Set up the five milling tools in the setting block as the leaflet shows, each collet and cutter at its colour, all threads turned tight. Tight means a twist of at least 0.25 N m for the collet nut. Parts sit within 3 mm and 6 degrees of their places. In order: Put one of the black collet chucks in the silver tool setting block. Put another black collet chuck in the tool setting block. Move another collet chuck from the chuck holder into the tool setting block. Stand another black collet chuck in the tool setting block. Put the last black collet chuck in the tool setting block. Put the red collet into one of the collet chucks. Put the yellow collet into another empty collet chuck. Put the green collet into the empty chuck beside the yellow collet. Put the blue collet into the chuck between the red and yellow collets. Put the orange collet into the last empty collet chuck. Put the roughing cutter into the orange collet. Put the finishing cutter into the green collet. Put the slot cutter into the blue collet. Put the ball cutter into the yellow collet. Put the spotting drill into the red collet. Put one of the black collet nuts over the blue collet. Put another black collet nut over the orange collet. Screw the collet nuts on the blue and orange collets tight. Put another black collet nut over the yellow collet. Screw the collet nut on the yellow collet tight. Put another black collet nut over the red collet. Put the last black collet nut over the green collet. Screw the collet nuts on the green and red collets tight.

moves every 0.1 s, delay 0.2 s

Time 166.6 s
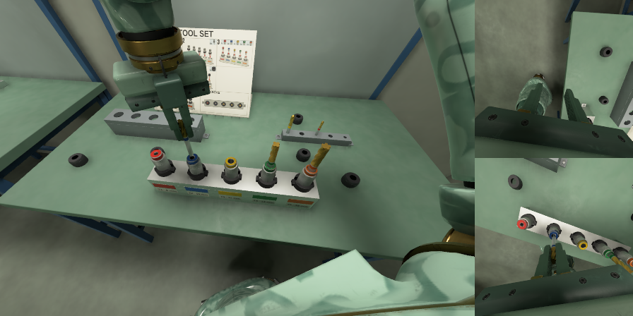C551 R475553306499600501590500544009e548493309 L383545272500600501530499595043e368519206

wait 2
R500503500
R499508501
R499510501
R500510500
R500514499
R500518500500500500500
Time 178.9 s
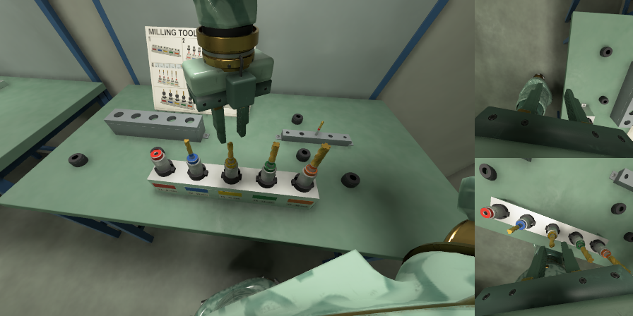C551 R500549305500600500590500544029e573492308 L383545272500600501530499595043e368519207

R542514528
R542518528
R542519528
R542520528
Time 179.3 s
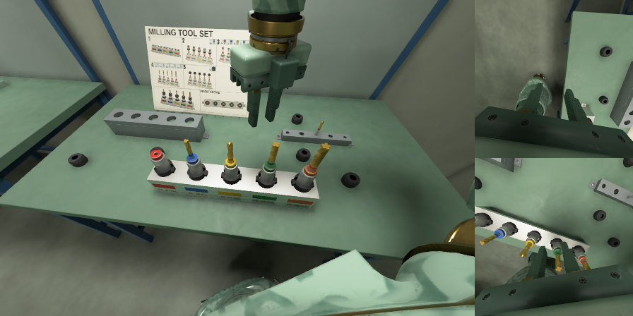C551 R517553317499600500590501544029e589500307 L383545272500600501530499595043e368519206

R542520528
R542519528
R542519528
R542520528501500499500
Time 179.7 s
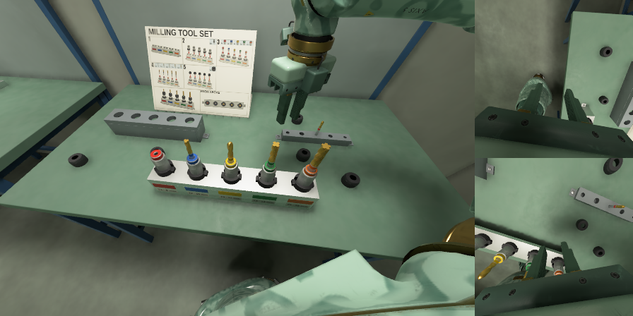C551 R535561329499600499590501544029e603511304 L383545272500600501530499595043e368519206

R542520529
R542519529501500500500
R542519528
R541519528
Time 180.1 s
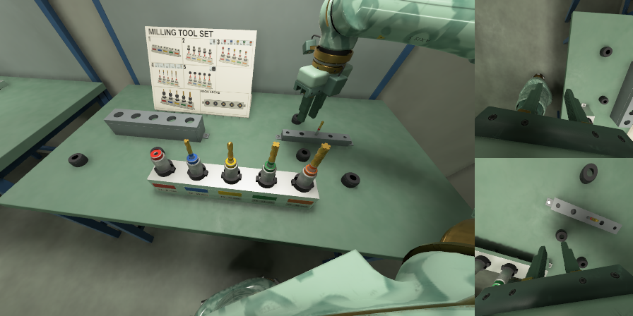C551 R552569341499600500590501544029e612521300 L383545272500600501530499595043e368519206

R539518527
R532515521
R524511515
R512505508
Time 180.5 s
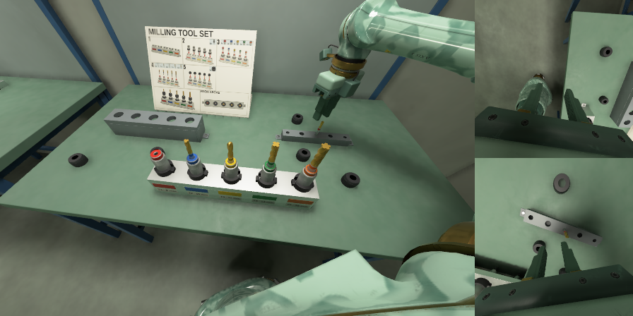C551 R568576352499600500590501544029e616526297 L383545272500600501530499595043e368519206

R504501503
hold
hold
hold
hold
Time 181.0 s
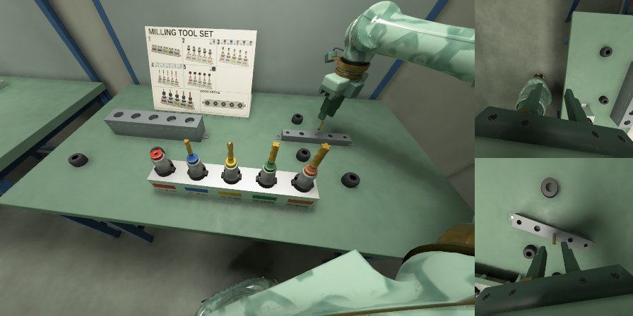C551 R571578354500600500590500544029e617527297 L383545272500600501530499595043e368519206

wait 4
R499500500
hold
hold
hold
R501505500
R501511500
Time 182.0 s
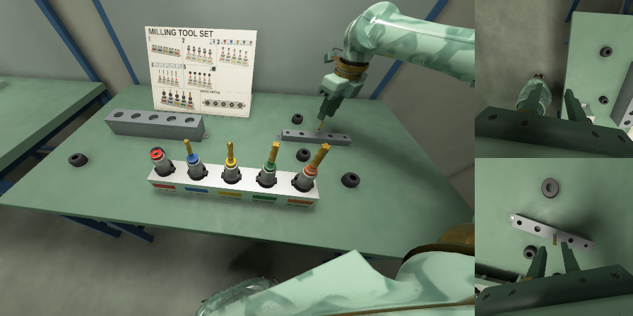C551 R571578354500600500590500544029e616527297 L383545272500600501530499595043e368519206

R501517500
R501521499
R501519499501500500500
R500515499
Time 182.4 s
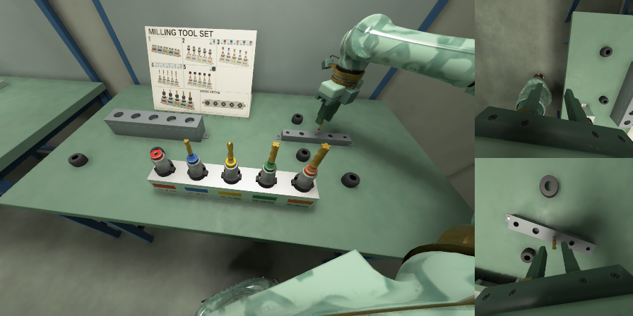C551 R571585354500600500590500544029e617530297 L383545272500600501530499595043e368519206

R500508499
hold
hold
R500499500500500500471
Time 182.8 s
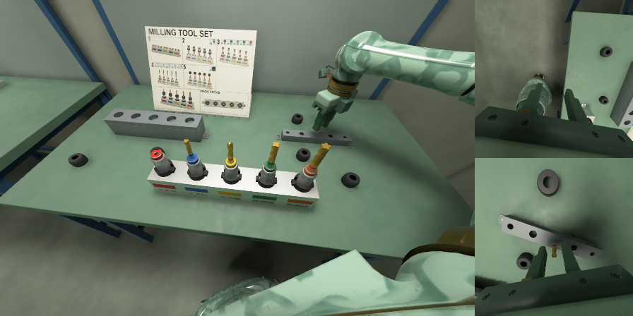C551 R571589354500600501590500544029e617531297 L383545272500600501530499595043e368519206

hold
hold
hold
hold
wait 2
